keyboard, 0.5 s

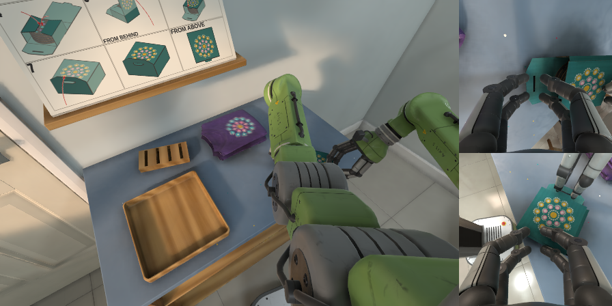R 323 553 385, -58 81 -10, -17 -1 99, 15, tips 18 -16 146, 18 15 146, -18 15 147, -18 -16 146. L 183 569 442, 22 97 -8, 91 -23 -35, 16, tips 19 14 146, 18 -18 148, -18 -18 148, -18 14 147. Base. Camera 1399, -2 77 63, 100 2 0

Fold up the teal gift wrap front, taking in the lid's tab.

R> z2 L> d8 r21 s4 k1 l2 x13 index 0 2 -1 middle 0 4 -2
